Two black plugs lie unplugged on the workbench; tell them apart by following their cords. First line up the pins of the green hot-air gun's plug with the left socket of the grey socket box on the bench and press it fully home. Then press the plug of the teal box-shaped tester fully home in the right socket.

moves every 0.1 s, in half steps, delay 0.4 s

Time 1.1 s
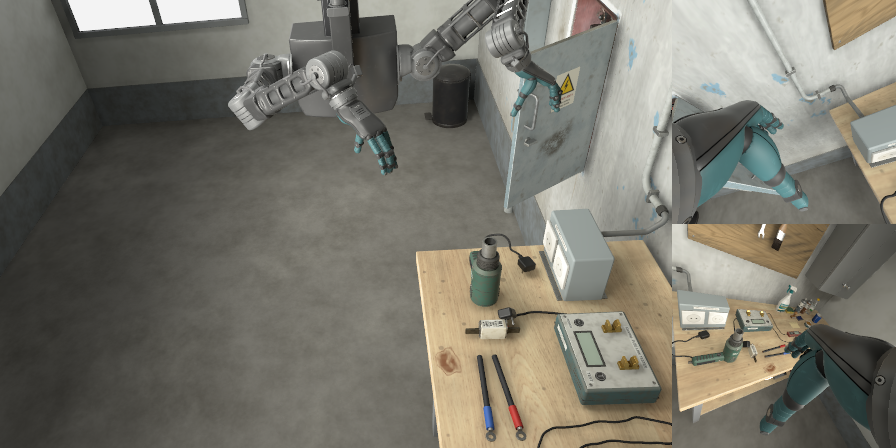C541 R502680518507600500566495425096t515488623i521606624m504606625r487607622e421678585 L610693581497600496402496482096t515512623i521394624m504394625r487393622e607638667

hold
B500500497
B500500489
B500500476
B500500464
B500500452
B500500442
B500500433
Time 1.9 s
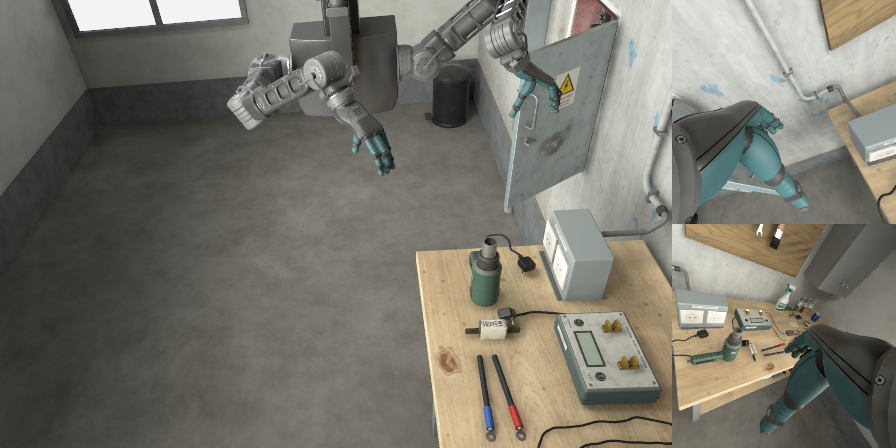C541 R499680518507600500565495424096t515488623i521606624m504606625r487607622e421678586 L609693579497600496401496483096t515512623i521394624m504394625r487393622e607638665

B500500427
B500500421
B500500418
B500500416
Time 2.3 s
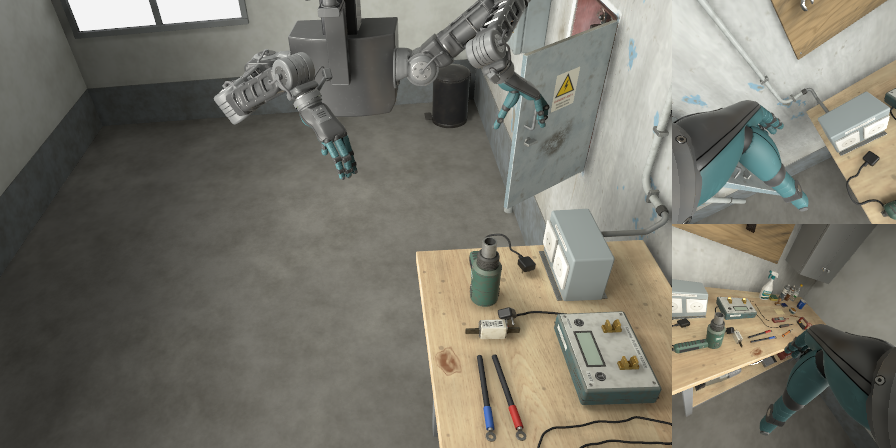C541 R477680517507600498553495415096t515488623i521606624m504606625r487607622e410678594 L594693562496600496400496497096t515512623i521394624m504394625r487393622e605638650

B500500416
B500500418
B500500423
B500500429
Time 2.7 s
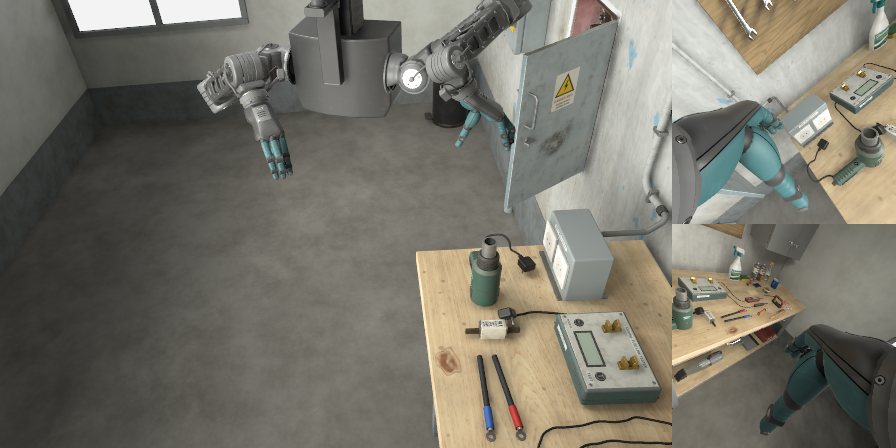C541 R442680522506600497533495406096t515488623i521606624m504606625r487607622e394678612 L566693540495600497402496519096t515512623i521394624m504394625r487393622e596638624

B500500437
B500500445
B500500456
B500500467
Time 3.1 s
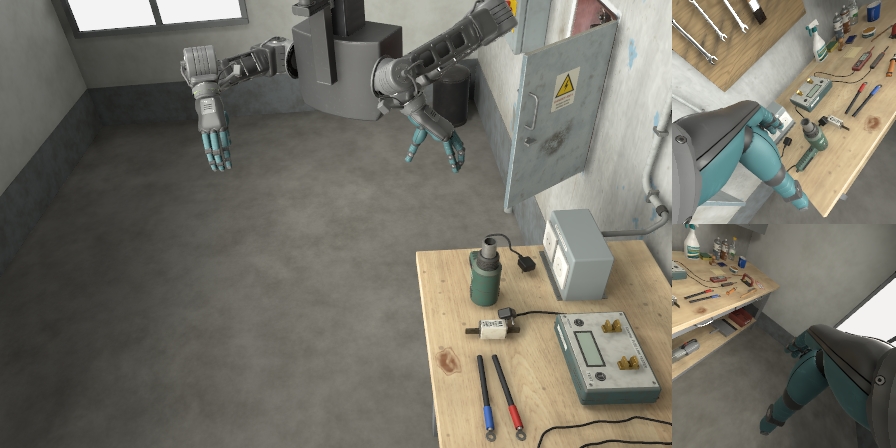C541 R408680535506600496511495401096t515488623i521606624m504606625r487607622e382678634 L533693525495600499409496541096t515512623i521394624m504394625r487393622e582638600

B500500480
hold
hold
hold
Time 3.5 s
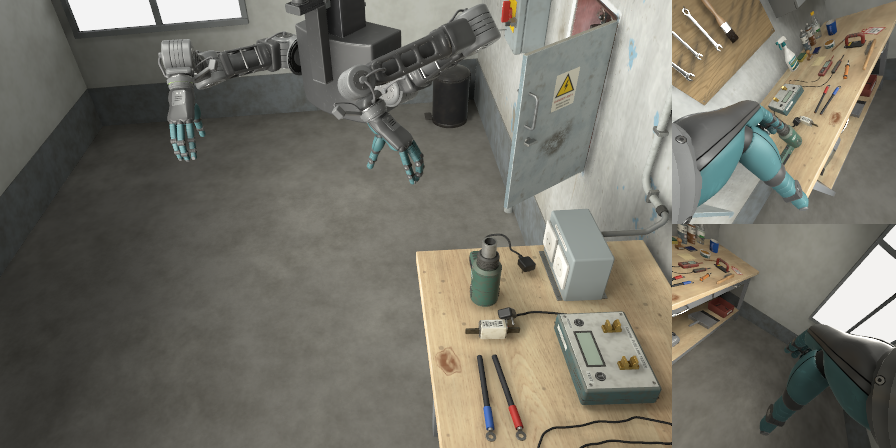C541 R389680548505600495497495400096t515488623i521606624m504606625r487607622e377678651 L511693520495600499416496554096t515512623i521394624m504394625r487393622e568638585

hold
hold
hold
Lr500503501
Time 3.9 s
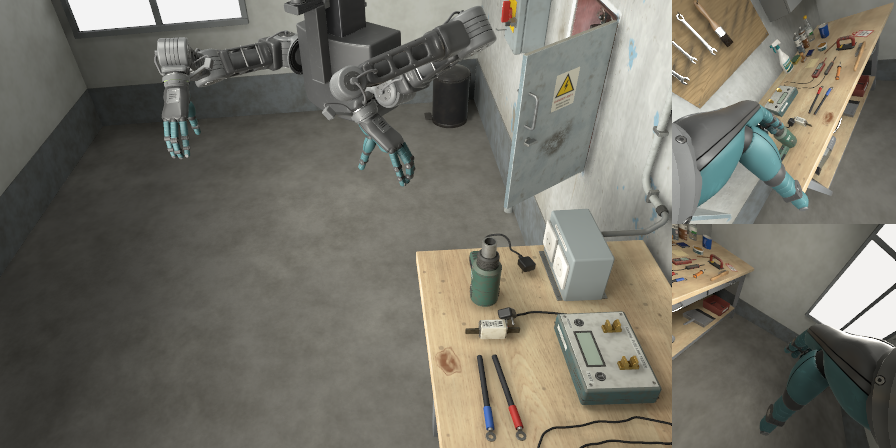C541 R386680550505600495494495400096t515488623i521606624m504606625r487607622e376678655 L507693519495600499417496556096t515512623i521394624m504394625r487393622e565638582

Li501500500m501500500r500525500
Li502500500m502500500r501555484
Li502500500r502557458
Lr502535447
Lr501509466
Lr501501486
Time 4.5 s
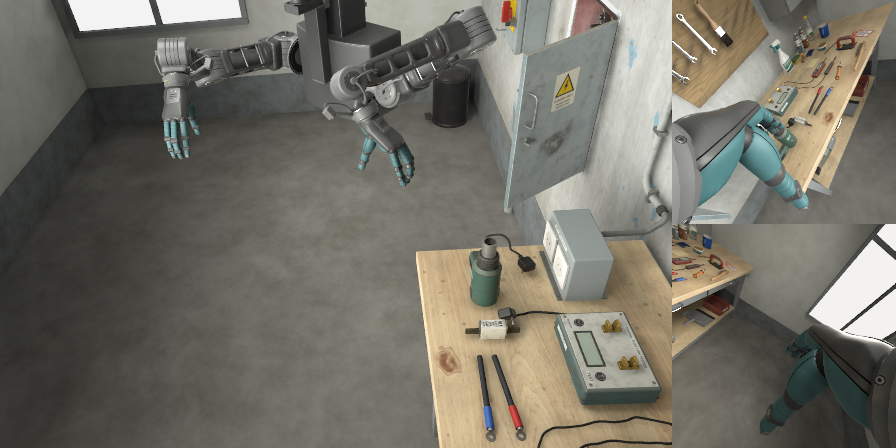C541 R386680550505600495494495400096t515488623i521606624m504606625r487607622e376678654 L507693519495600499417496556096t515512623i521394624m504394625r487402623e565638582

Lr501500496
L502502502500502500500t500494501i500509501m500507500
L513506505502508500500t500488501i500515501m500512500
L525512509506516501500t500487501i500513500m500512500
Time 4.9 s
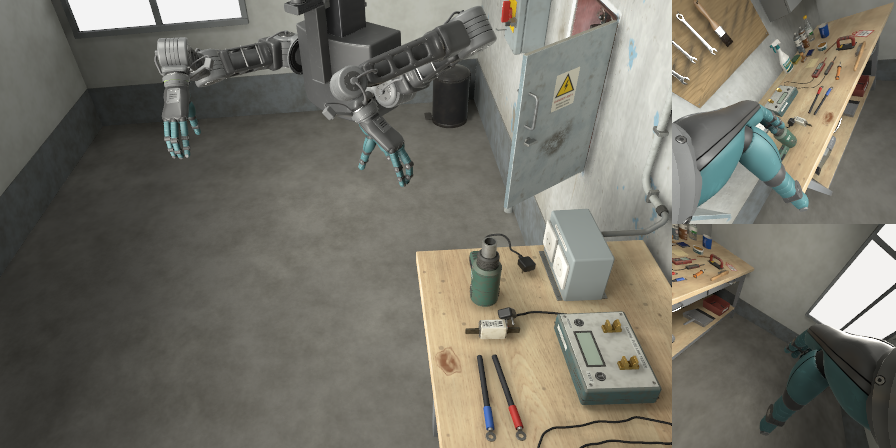C541 R386680550505600495494495400096t515488623i521606624m504606625r487607622e376678655 L507693519495600499417496556096t515512623i523394624m506394625r489459570e565638582

L534516514510524501500t500494500i501504500m500505500
L536518518512530501500t500495500i501502500m500505500
L536518518514534502500t500494500i500504500m500503500r500500499
L538518516515538504500t501481500i499511500m500509499r500500497
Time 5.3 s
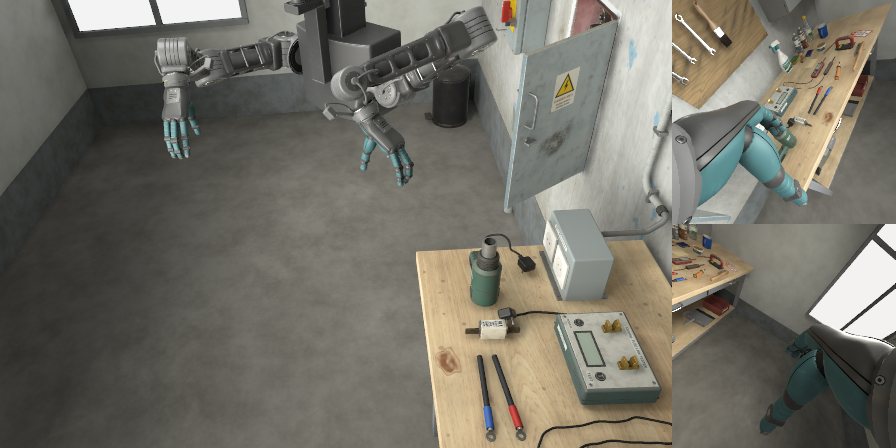C541 R386680550505600495494495400096t515488623i521606624m504606625r487607622e376678655 L508693519495600500418496558088t515506624i523404626m506401625r490459566e566639583

L540520513515538504500t500492500i500504500m500504500r500500499
L540520513512538503500t500505500i500496500m501499500r500500501e541526541
L540520513512538503500e535520544
L542520511513538505500m500498500e534520544
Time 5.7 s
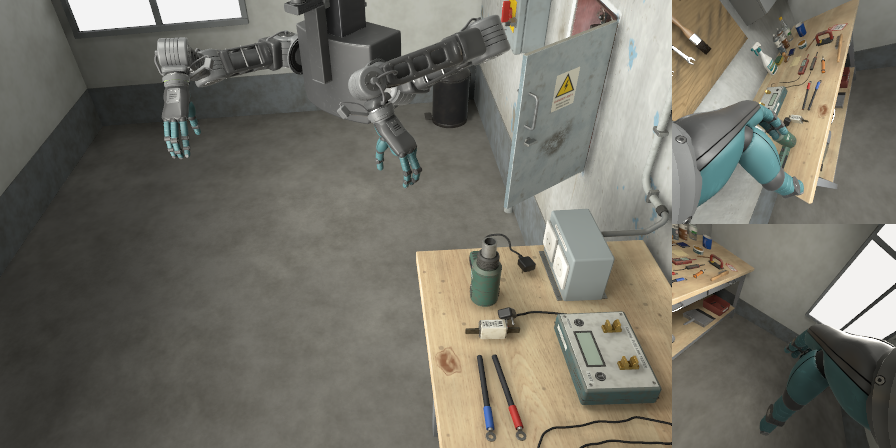C541 R386680550505600495494495400096t515488623i521606624m504606625r487607622e376678655 L515697523494599509431489572071t515496624i524411625m506409625r490459566e577646587

L541520509513538507500
L541522509511538507500
L543524509511540507500
L545526509511540507500
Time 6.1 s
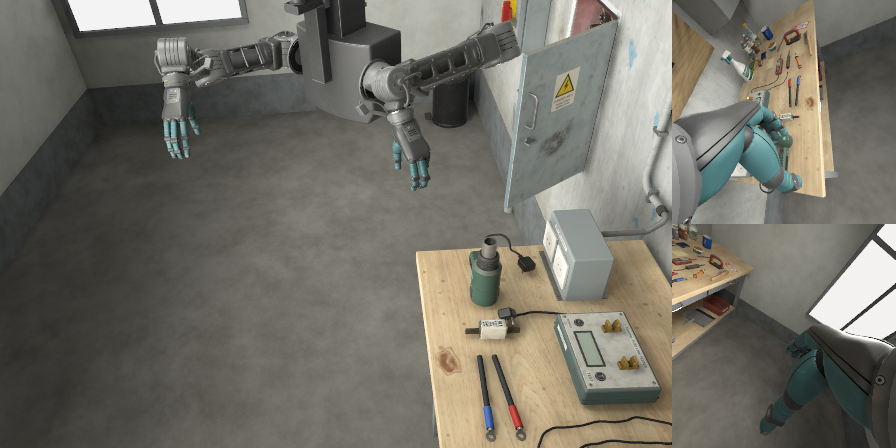C541 R386680550505600495494495400096t515488623i521606624m504606625r487607622e376678655 L523701526495598520453480586067t515493625i524412625m507411625r490459566e585652595

L547526506509538507500
L547526504509538507500
L549528502509538509500
L551530502509540509500
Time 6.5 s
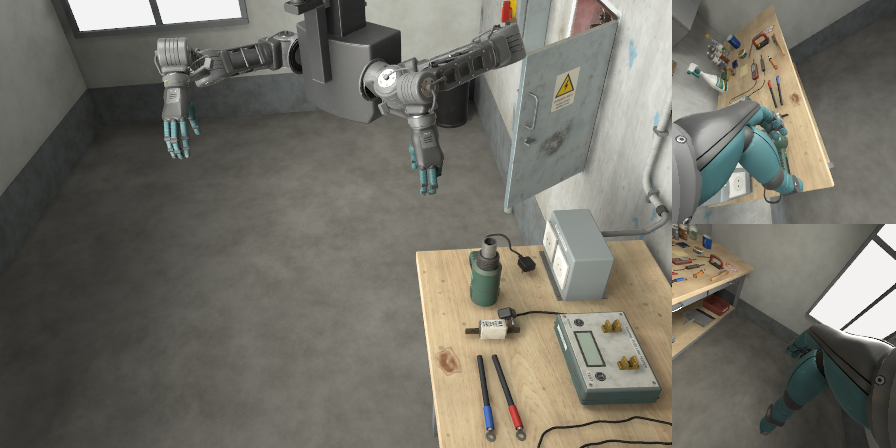C541 R386680550505600495494495400096t515488623i521606624m504606625r487607622e376678655 L531705529497596529479471593070t515496625i524411625m506411625r490459566e591657603

L553534502507540509500
L555534502505540509500
L556536499503538510500
L556538497503538510500
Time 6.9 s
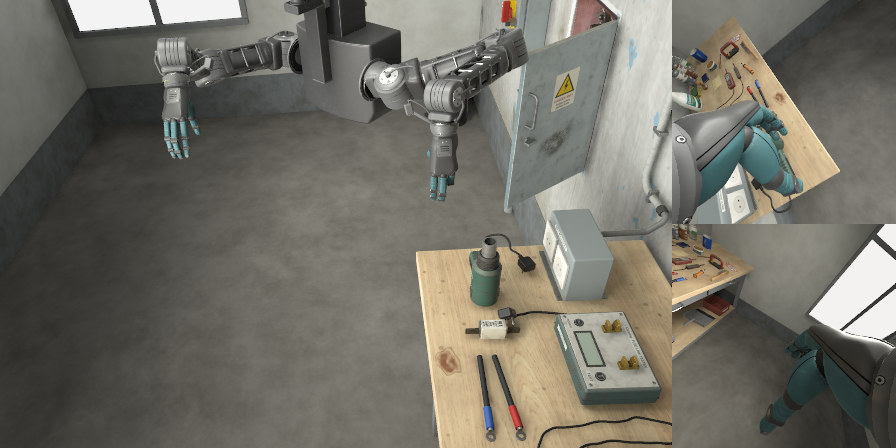C541 R386680550505600495494495400096t515488623i521606624m504606625r487607622e376678655 L540711530500593536507464593070t515496625i523411625m506411625r490459566e595663609

L558542495503540512500
L562544493501540512500
L566546492499540510500
L570548492497540508500
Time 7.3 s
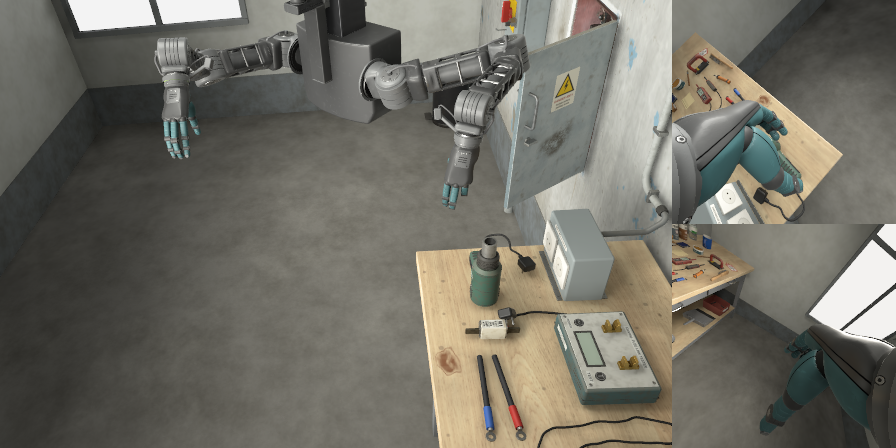C541 R386680550505600495494495400096t515488623i521606624m504606625r487607622e376678655 L551718530504592539534462586070t515496625i523411625m506411625r490459566e598669612

L571552489497540508500
L573556485495540509500
L576562483491540509500
L580568480489538507500
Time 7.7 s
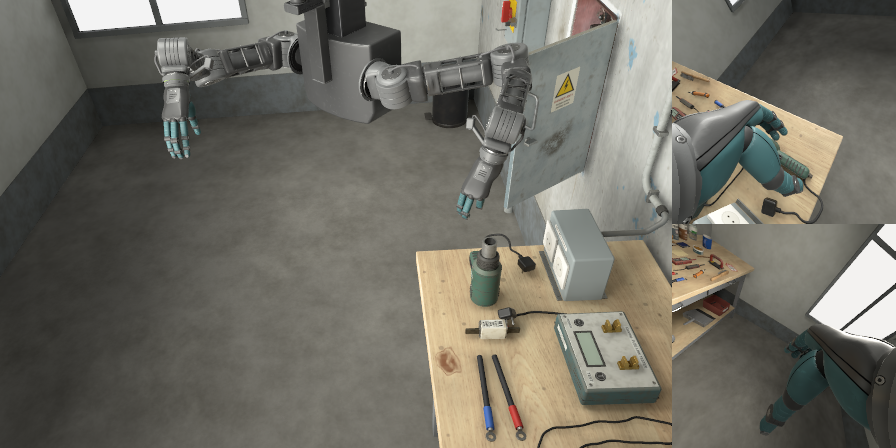C541 R386680550505600495494495400096t515488623i521606624m504606625r487607622e376678655 L563726529507592539559465572070t515496625i523411625m506411625r490459566e599676612

L580574478487536506500
L578578477486534504500
L568576480486528502500
L554568483488522501500
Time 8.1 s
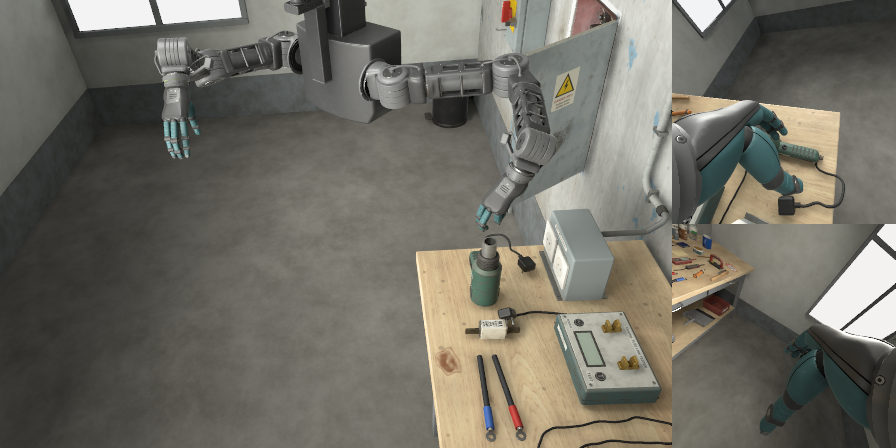C541 R386680550505600495494495400096t515488623i521606624m504606625r487607622e376678655 L578738526510594533579473554070t515496625i523411625m506411625r490459566e600682609

L537558490492514501500
L521544493496508498500
L510524499
L504508500
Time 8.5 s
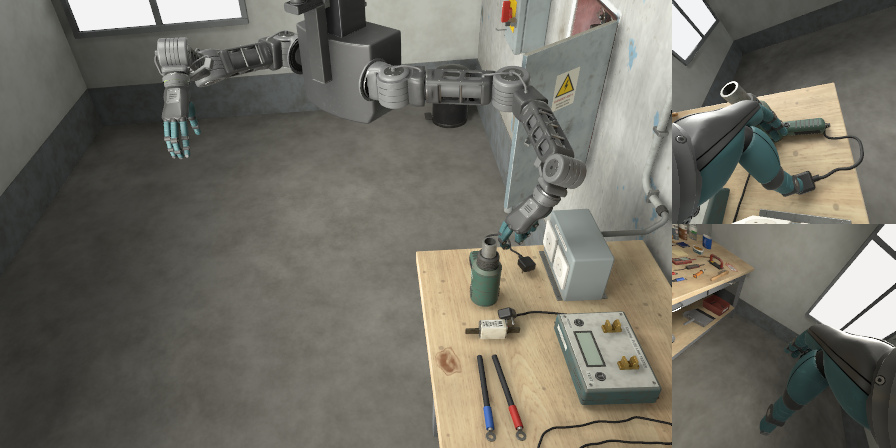C541 R386680550505600495494495400096t515488623i521606624m504606625r487607622e376678655 L593753521512597522591480537070t515496625i523411625m506411625r490459566e599689603

hold
hold
L498502500t500499500i500501500m500501500
L498514504504502500500t500495500i500505500m500505500
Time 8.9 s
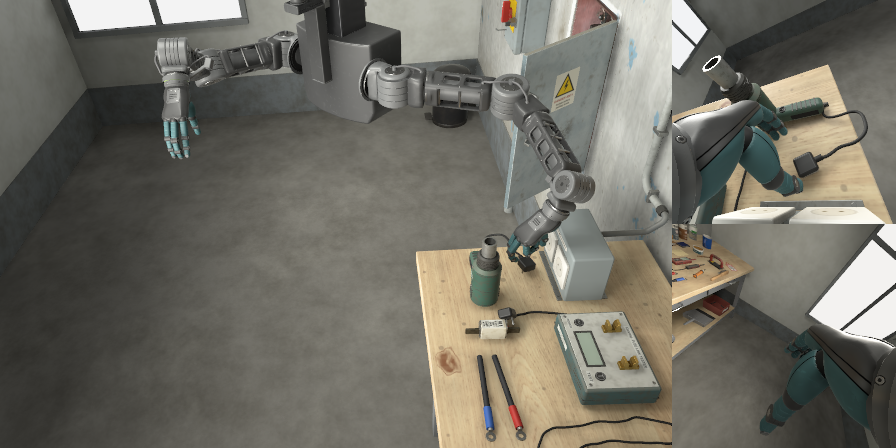C541 R386680550505600495494495400096t515488623i521606624m504606625r487607622e376677655 L599762519513598517593482531070t515496625i523411625m506411625r490459566e598693600

L501530508506502499500
L501540512506502499500t500496500i500505500m500505500
L502546514504502500500t500496500i500505500m500505500
L501544512t500496500i500505500m500505500
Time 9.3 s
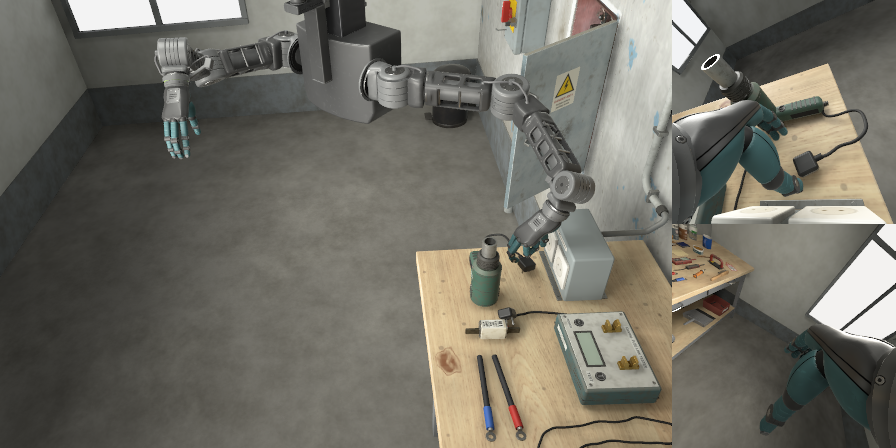C541 R386680550505600495494495400096t515488623i521606624m504606625r487607622e376677655 L599763519514598517593481531069t515495625i523412625m506411625r490459566e598693600

L503540508502500500500t500496500i500505500m500505500
L503530506t500496500i500505500m500505500
L502522504t500496500i500505500m500505500
L502512502t500496500i500505500m500505500
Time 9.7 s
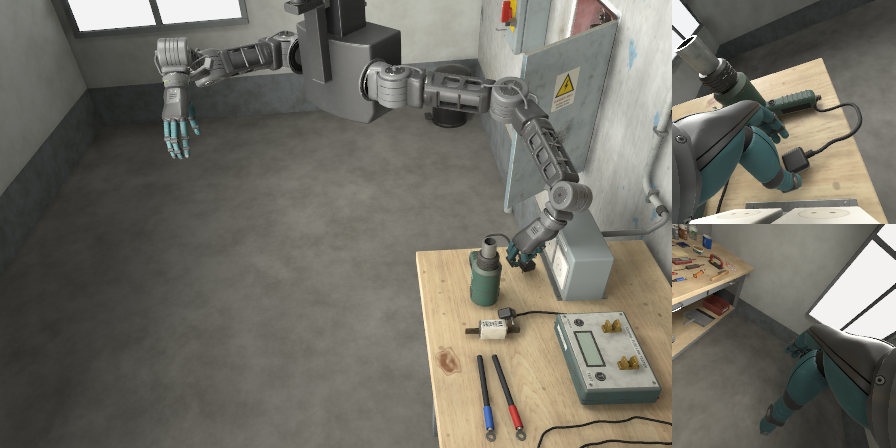C541 R386680550505600495494495400096t515488623i521606624m504606625r487607622e376677655 L599771522514597521594480529056t515489625i523419625m506418625r490459566e597694598

Lt500496500i500505500m500505500
Lt500496500i500505500m500505500
Lt500495500i500505500m500505500
Lt500495500i500505500m500505500
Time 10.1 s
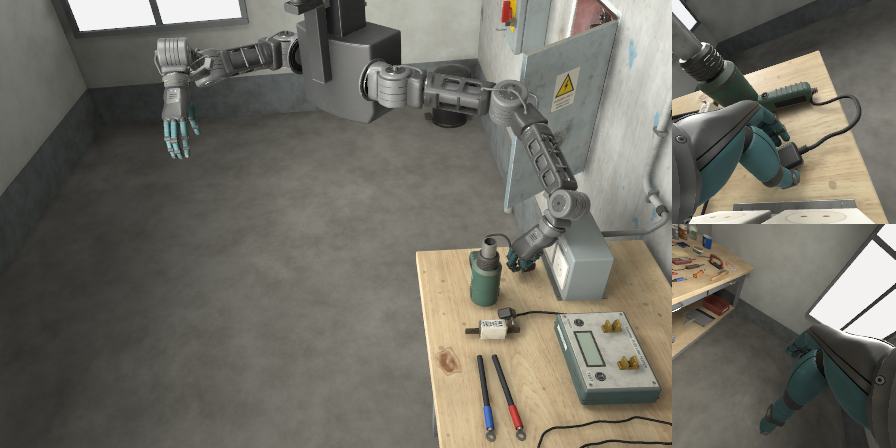C541 R386680550505600495494495400096t515488623i521606624m504606625r487607622e376677655 L599777523514597522594480529045t515484625i523425625m506425625r490459566e597696597

Lt499500500i500505500m501500500
Lt501485497i499507498m500506498r500500499
Lt503469491i498513496m499513495r500500497
Lt505458483i498518493m499519492
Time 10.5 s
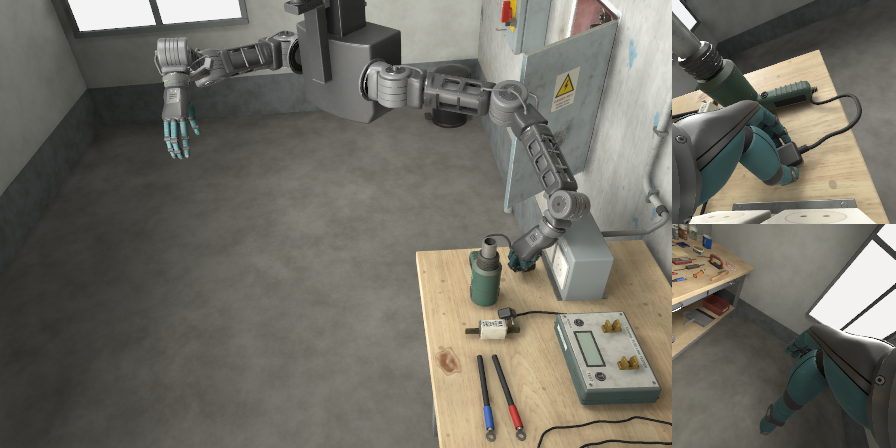C541 R386680550505600495494495400096t515488623i521606624m504606625r487607622e376677655 L599777523514597521594480529035t515481625i524431626m506430625r490459566e597696597

Lt504460484i498519493r500500497
Lt504460484i498522492m499520491r500500497
Lm499521491
Lt504461484r500500497
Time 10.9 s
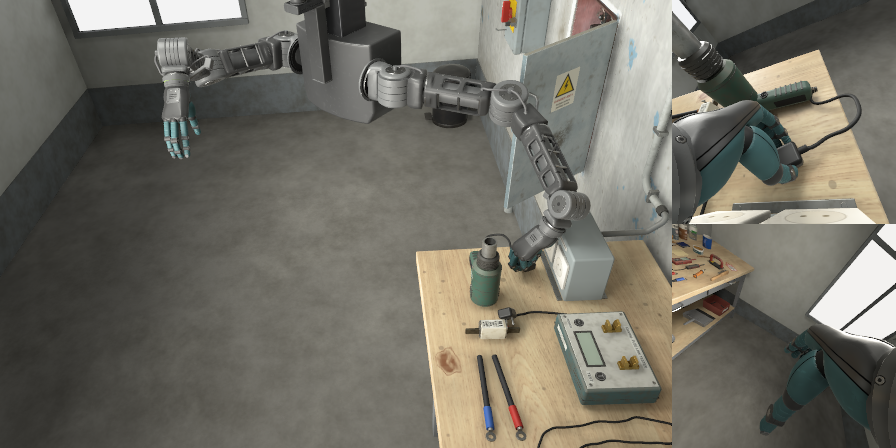C541 R386680550505600495494495400096t515488623i521606624m504606625r487607622e376677655 L599777523514597522594480529031t515478624i523432625m506432625r490459564e597696597

hold
Lr500499497
L498496500500500498500
L496488502499496490500
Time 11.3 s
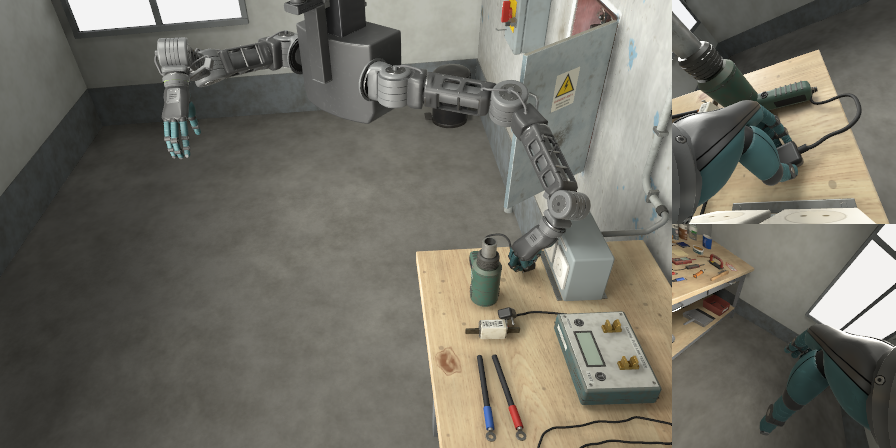C541 R386680550505600495494495400096t515488623i521606624m504606625r487607622e376677655 L599777523514597522594480529030t516477624i524432625m506432625r490459561e597696597

L495480505498494480500r499499498
L491476505495490472500
L489474505494488468500
L485474508492488467500
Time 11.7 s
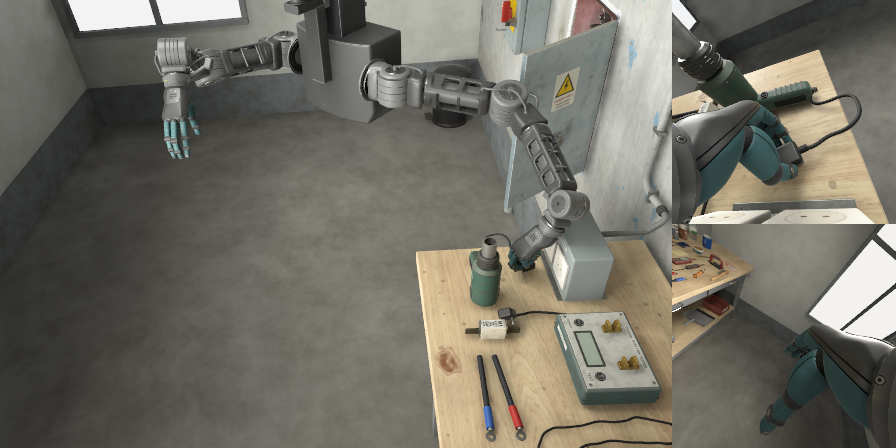C541 R386680550505600495494495400096t515488623i521606624m504606625r487607622e376678655 L599777523515596521593479529030t516477624i525432625m506431625r490458557e597696597

L485474510492488465500
L485476512490488463500
L485476512488490463500
L485478512486490465500
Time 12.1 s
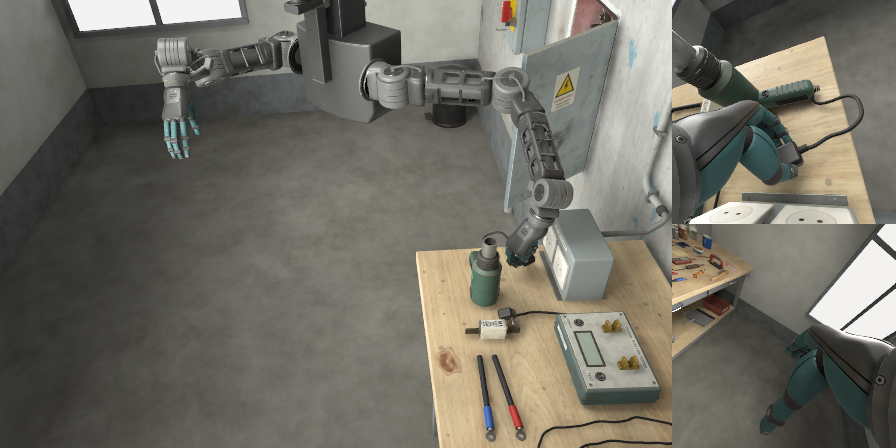C541 R386680550505600495494495400096t515488623i521606624m504606625r487607622e376677655 L598772524532592520585462536030t516477624i525432625m506431625r489457556e599689603

L486480514486490465500
L486482514484490466500e495466513
L487482512482490466500e495472509
L488484514482490468500e495478505
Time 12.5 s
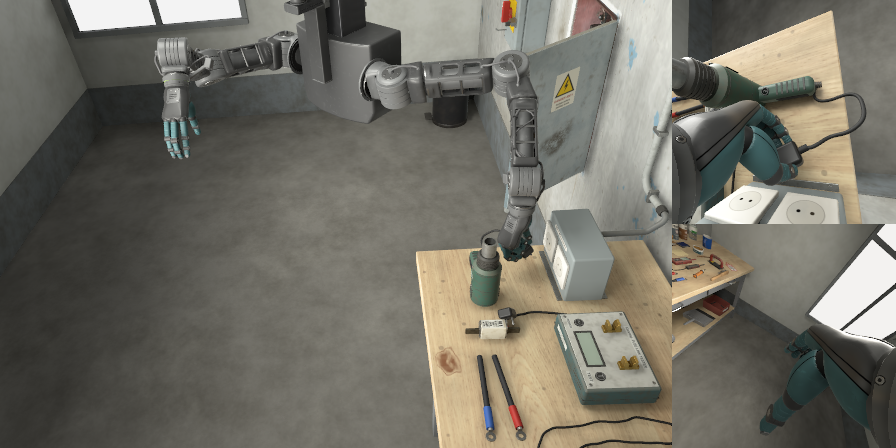C541 R386680550505600495494495400096t515488623i521606624m504606625r487607622e376677655 L596767527554583517570445546030t515477624i525432625m506431625r489457556e599680608

L490484513482492468500e494480499
L489486511478492468500e496488498
L491488511476492469500e498494496
L493492511474492469500
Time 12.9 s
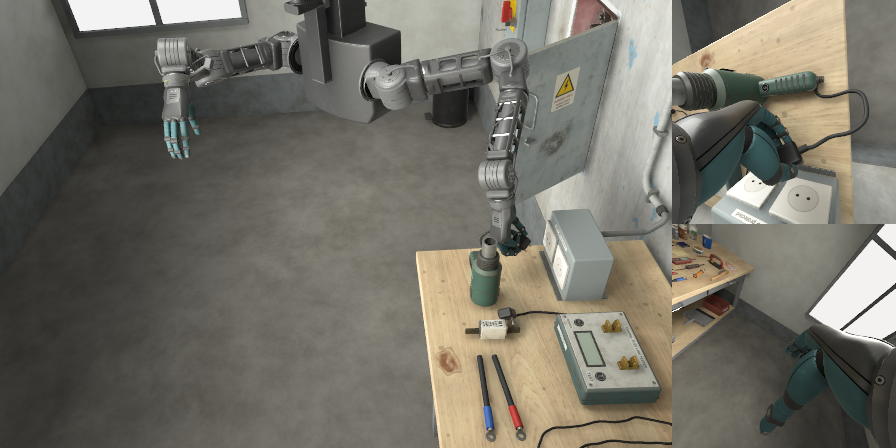C541 R386680550505600495494495400096t515488623i521606624m504606625r487607622e376678655 L594763529571569512552437557030t515477624i525432625m506431625r489457556e598672611

L495492511474490471500
L495496509473490473500
L497498508471490475500
L499500506471490475500t505461484r500499500
